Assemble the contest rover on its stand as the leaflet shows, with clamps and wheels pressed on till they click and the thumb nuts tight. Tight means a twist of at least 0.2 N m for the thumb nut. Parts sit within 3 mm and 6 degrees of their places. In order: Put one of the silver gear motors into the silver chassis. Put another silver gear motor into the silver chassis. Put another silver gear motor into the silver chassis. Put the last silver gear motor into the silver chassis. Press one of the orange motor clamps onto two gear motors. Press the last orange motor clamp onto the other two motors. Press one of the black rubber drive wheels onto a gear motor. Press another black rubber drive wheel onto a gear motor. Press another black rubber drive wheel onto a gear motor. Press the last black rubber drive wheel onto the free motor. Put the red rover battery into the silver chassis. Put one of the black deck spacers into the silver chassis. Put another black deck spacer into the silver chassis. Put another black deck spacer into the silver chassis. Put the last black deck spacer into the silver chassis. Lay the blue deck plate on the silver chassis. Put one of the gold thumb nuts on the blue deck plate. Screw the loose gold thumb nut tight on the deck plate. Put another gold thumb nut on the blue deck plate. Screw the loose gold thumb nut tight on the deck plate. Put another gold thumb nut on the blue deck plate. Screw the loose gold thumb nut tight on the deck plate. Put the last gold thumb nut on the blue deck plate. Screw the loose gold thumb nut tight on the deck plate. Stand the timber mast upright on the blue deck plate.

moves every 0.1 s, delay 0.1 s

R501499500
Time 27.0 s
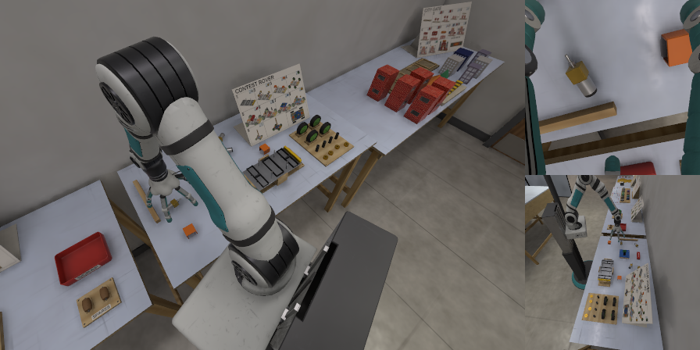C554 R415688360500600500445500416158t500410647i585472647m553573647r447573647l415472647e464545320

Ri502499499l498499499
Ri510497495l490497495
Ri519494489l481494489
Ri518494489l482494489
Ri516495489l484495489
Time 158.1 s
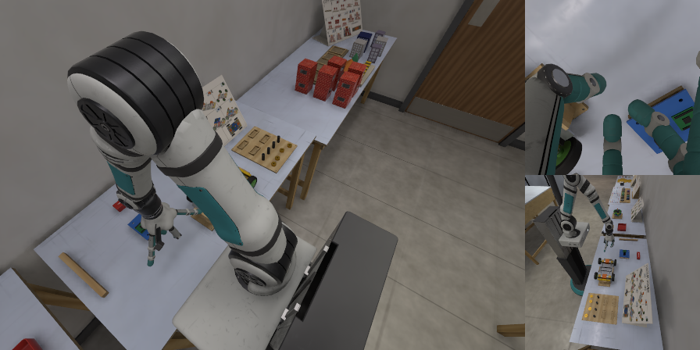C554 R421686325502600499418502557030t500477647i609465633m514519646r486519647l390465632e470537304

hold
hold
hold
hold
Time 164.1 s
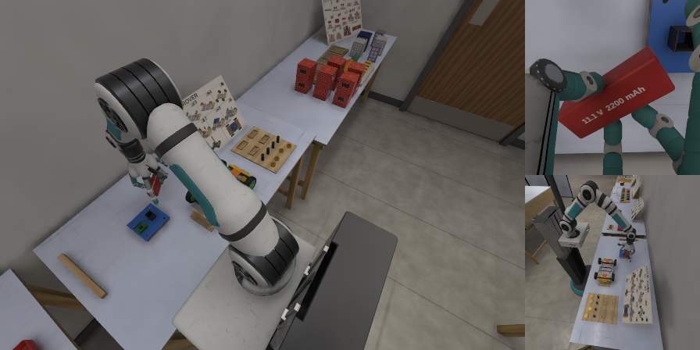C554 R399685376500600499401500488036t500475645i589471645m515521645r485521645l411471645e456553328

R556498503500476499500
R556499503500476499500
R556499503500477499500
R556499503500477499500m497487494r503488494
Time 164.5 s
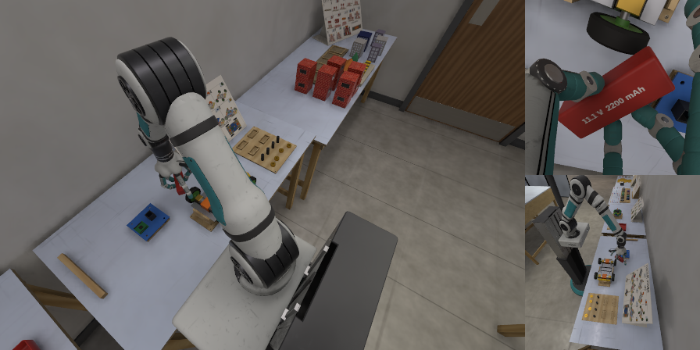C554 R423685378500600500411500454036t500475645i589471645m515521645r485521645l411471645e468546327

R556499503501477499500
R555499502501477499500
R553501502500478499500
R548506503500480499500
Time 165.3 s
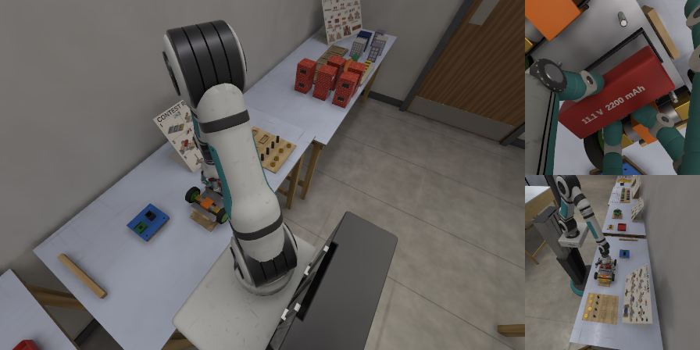C554 R457694380500600500445500417035t500474645i589471645m516521645r485521645l411471645e480544332

R501509499
hold
hold
hold
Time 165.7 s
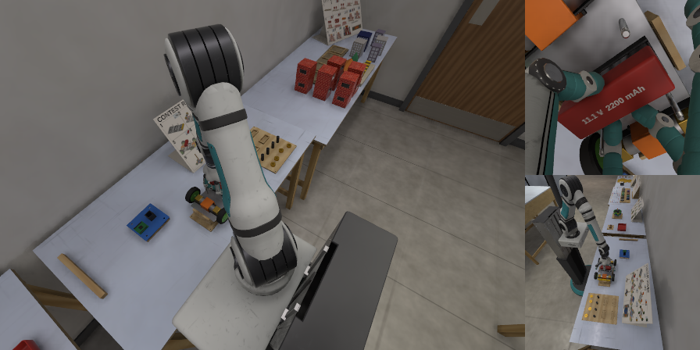C554 R457697380501600500445501416035t500475645i589471645m516521645r485521645l411471645e479546334

hold
hold
Rt500517491r501488495
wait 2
R499504499
R498510499499501500500
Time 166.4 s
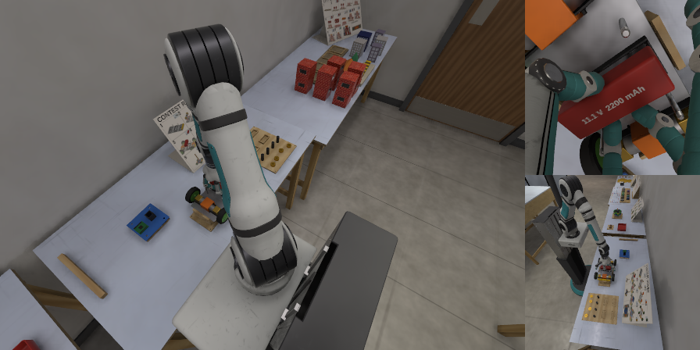C554 R457697380501600500445501416036t500475645i589471645m515521645r485521645l411471645e479546335

R499512499
R501511499m498487495
R501506499
hold
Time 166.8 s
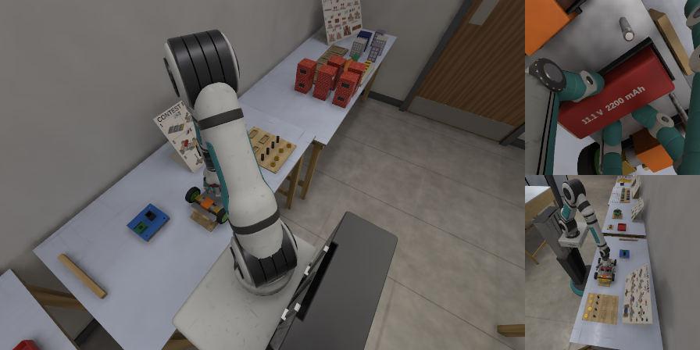C554 R457702380501600499444500417036t500475645i589471645m516521645r485521645l411471645e477549338

hold
Rt500513493m497491496r502492497
Rt500505498m500497499r500497499
Rt500499500m501500500r499500500
R501495500m501500500r499500500
R501489500
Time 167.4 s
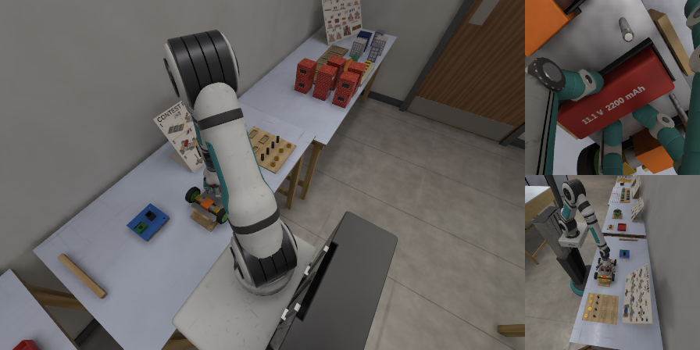C554 R456701380501600499444500417039t500472645i589471645m516522645r484522645l411471645e477549338

R501483499
R503479501500501500500t500500501i524493484m500500501r499500501l476492484
R511482512500510500500t500506498i520494487m496495498r503495498l480493488
R522487525500521500500t500498501i519494486m500502501r499502501l481494486
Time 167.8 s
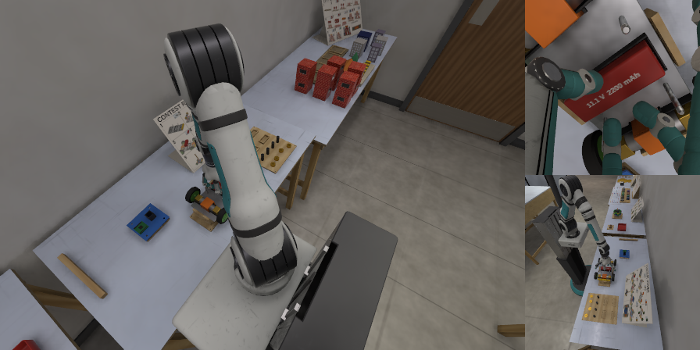C554 R458694382501600500439500421037t500474645i605466636m516521645r484521645l395466636e481545334

R531491536500530500500t500500501m499499501r501500501
R536493542500535500500t500500502m499499502r501500502
R538496544500538500500l498499498
R538498544500538500500t500504500m498497500r502497500
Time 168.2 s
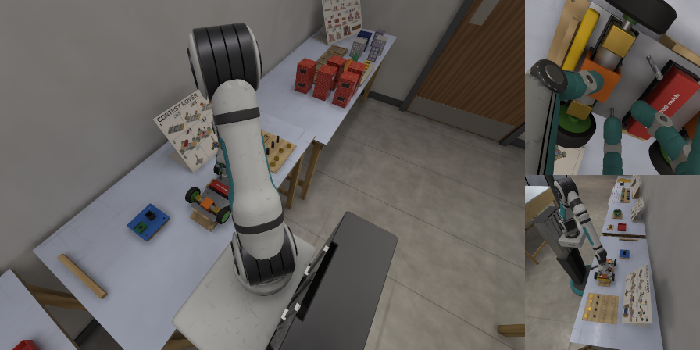C554 R473691400500600499408500460034t500475646i612463630m514520647r485521646l388464629e488547340

R538499544500538500500t500505498m497496498r502496498l501500501
R538500544501538499500t500512494i495502504m493491494r506491495l504501504
R537506542501536499500t500500501i501500500m500500501r501499501l499500500
R534513539501534499500t500502500i499500501m499498500r501498500l501500501
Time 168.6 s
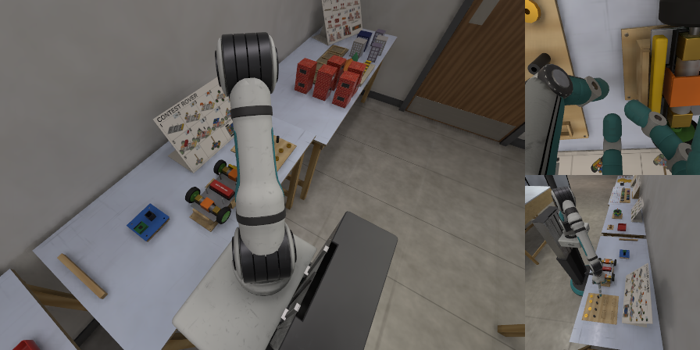C554 R489692419500600499401500516019t500483643i610464632m510514644r489515644l389464631e496555350

R529521533501529500500t500506497i496501504m496495497r504495497l503501502
R523526527501523500500t500497502i502499499m502502501r499502501l499500499
R517523519501517499500m503504502l496499496
R511516511501511499500l497499498
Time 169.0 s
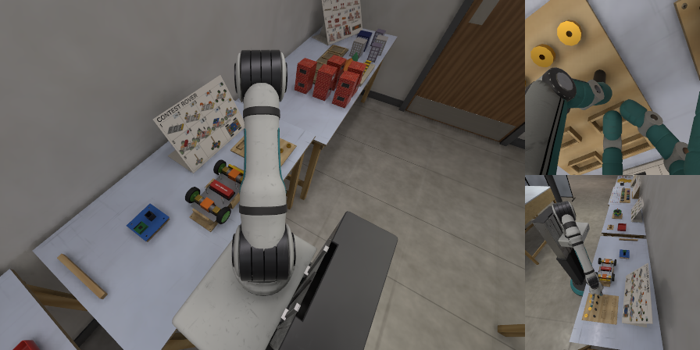C554 R499702431500600499414500551022t500481646i611464631m511515645r489516645l391465633e500567360

R505507505501505500500l496499496
Rl497499497
hold
hold
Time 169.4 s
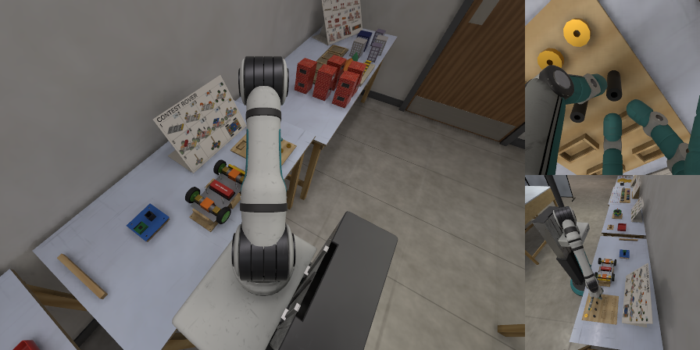C554 R501704433500600500416500555028t500478647i611464631m513517646r487518646l388464630e501569362

hold
hold
R500499498
hold
R500498498
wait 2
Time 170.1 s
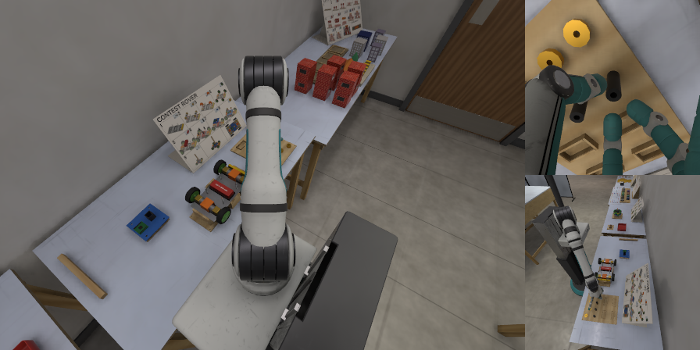C554 R501704433500600500416500555028t500478647i611464631m513517646r487518646l387463629e501569362

R499505499
R499511500t500503499m499499500r500499500
R499513500t500504499m498497500r502496500
R500511500t500504498i501500499m499498499r501498499l501500501
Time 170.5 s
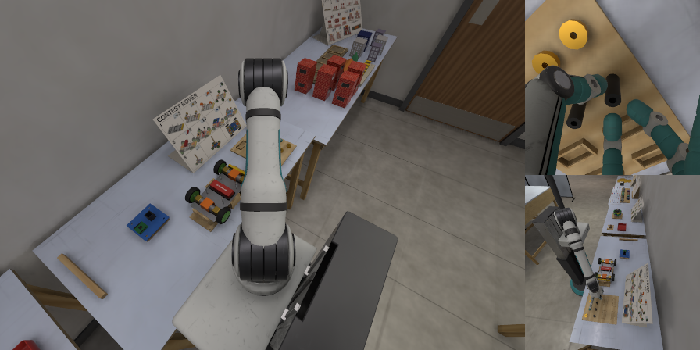C554 R500708433500600500416500555025t500480646i611464631m512517646r488517646l387463629e501572363

R500506499t500501500i502500498m500499500r501500500l500500499
R500501498501501500500t500501500m499498500r501499500l500500499
R500499498t500502499i501500499m498498499r502498499l501500500
Rt500500501i502499498m500500501r500500501l499500500
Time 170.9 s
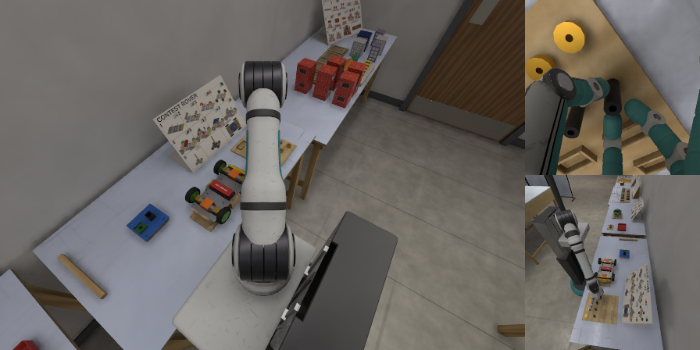C554 R500710433500600500417500556020t500482646i610464632m511515646r489515646l388464629e501573364

Rt500502501m498498501r501498501
Rt500503501m498497501r502497501
Rt500505500m497496500r503496500
Rt500505500m496495499r504495499
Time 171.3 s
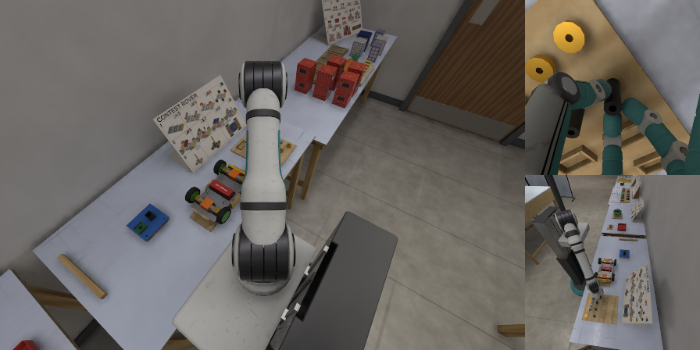C554 R500710434500600500417500556015t500485647i611464631m509512647r491513647l387464629e501573364

Rt500500499m499499499r504495499
Rt500503498m498497498r502497498
Rt500508495i499500501m496494496r504495496l502501502
Rt500512494i496501504m494492495r505493495l506502505
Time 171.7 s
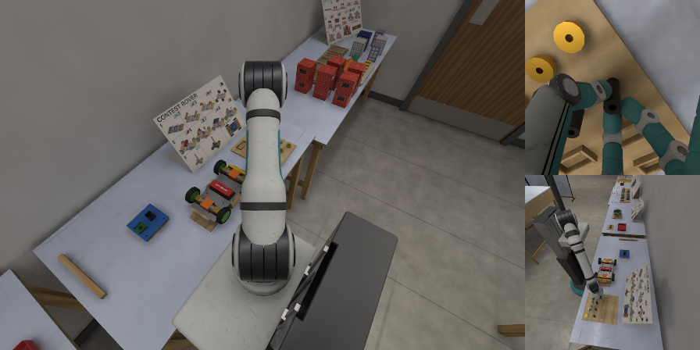C554 R500710433500600500417500556012t500486647i611464631m508511647r492511647l388464630e501573364

Rt500512494i493502506r505492495l507502506
Rt500511494i493503506l506502505
Ri494502505m495492495l506502505
Ri495502504l506502505
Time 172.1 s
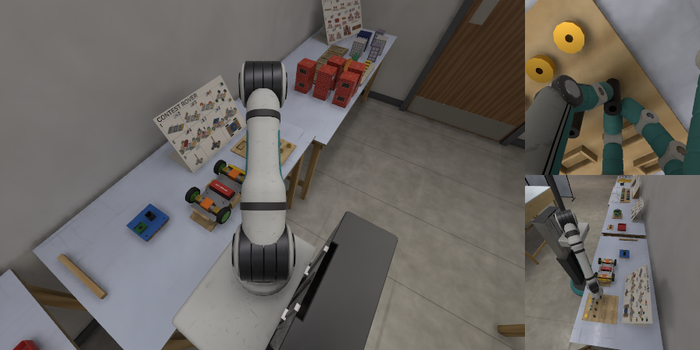C554 R500710433500600500417500555011t500487646i604466637m508511647r492511647l395466636e501573364

Rl506502504
hold
R500498499
R500494499i499500501l504501502
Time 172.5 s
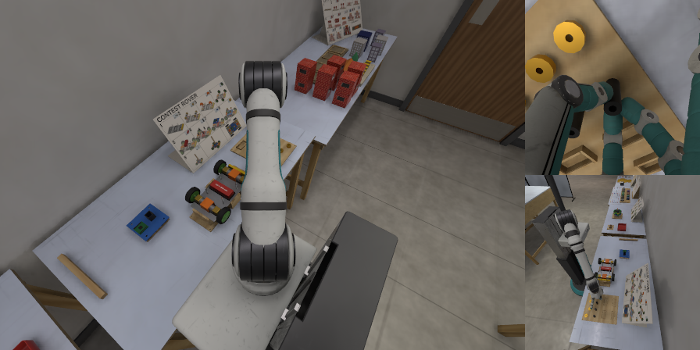C554 R500710434500600500417500556011t500487646i601467640m508511647r492511647l401468640e501573364

R500489498l506501503
R500482498
R500477498r504491495l505502503
R499471497l505502502
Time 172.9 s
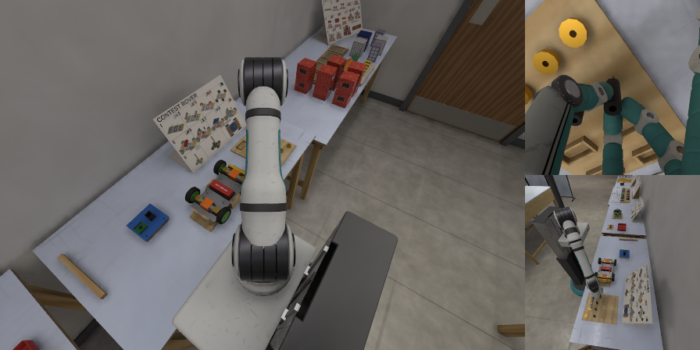C554 R500704433500600500417500556011t500487646i600468640m508511647r492511647l407469643e501568361

R498466494500501500500
R495460490499503500500
R493458486499504500500
R488466478500506500500
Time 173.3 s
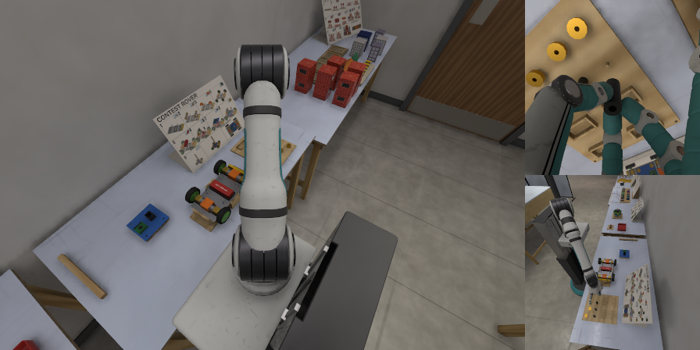C554 R498687430500600500419500559011t500487646i600468640m508511646r492511647l411471645e500558353

R484478469500509500500
R479489461500511500500
R476496455500513500500
R475499453500514500500m496491495
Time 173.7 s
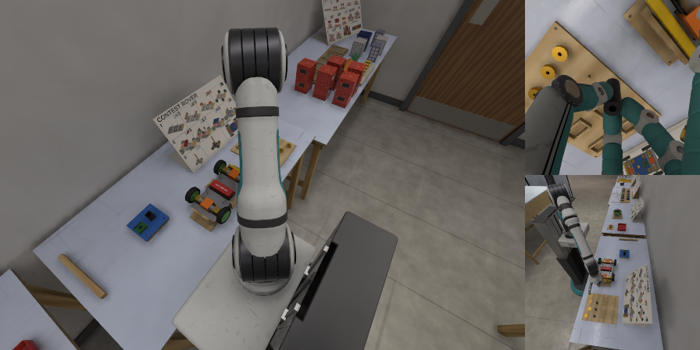C554 R489682414500600501430500571011t500487646i600467640m508511646r492511647l411471645e496547341

R475499453500513501500
R475499454500513501500
R476500455499513501500
R478502460499511501500
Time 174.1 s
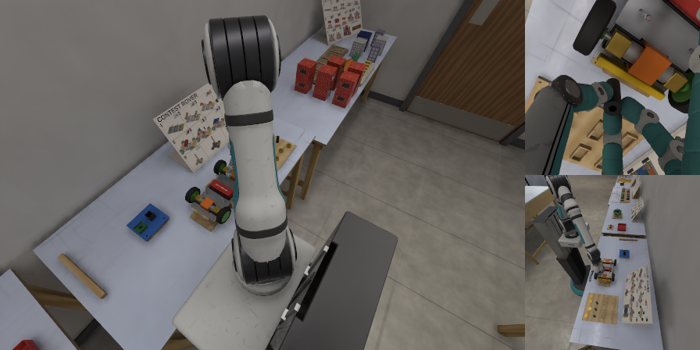C554 R478682394500600501445499584011t500487646i600467640m508511646r492511647l411471645e492540330

R482505467500509500500
R488508477500507500500
R493508486499504501500
R497505493499502501500
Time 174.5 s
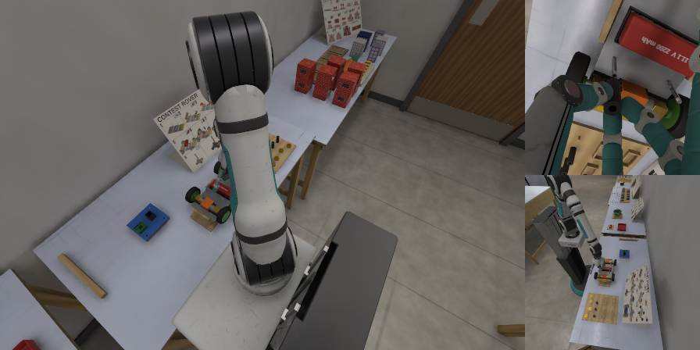C554 R473685384500600501455499589011t500487646i600467640m508511646r492511647l411471645e490539327

hold
hold
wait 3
R501500500
hold
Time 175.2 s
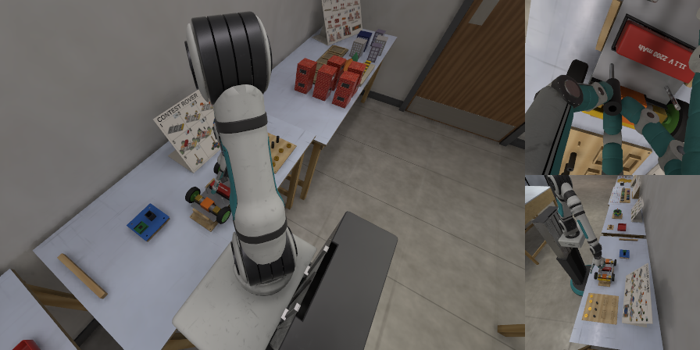C554 R472685383500600501455499589011t500487646i600467640m508511646r492511647l411471645e490539327

hold
R501499500
hold
R501500500
R501502500
R501504500501500499500m496493496
R501505500
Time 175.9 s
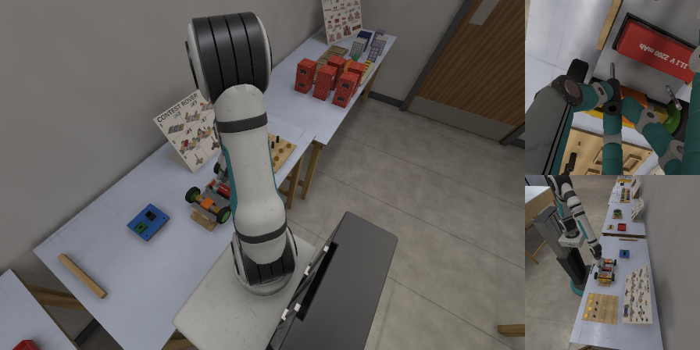C554 R472686383500600501455499590011t500487646i600467640m508511646r492511647l411471645e489540328

R500506500
R500510500
R501514499
R501517499
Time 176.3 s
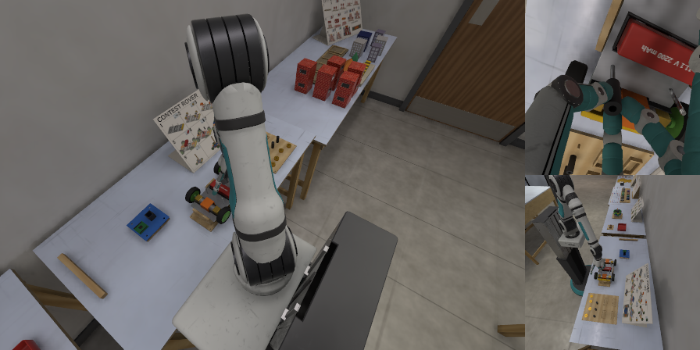C554 R472690383501600501455499589011t500487646i600467640m508511647r492511647l411471645e488542331

R501518500
R500518500
R500515500
R501508499
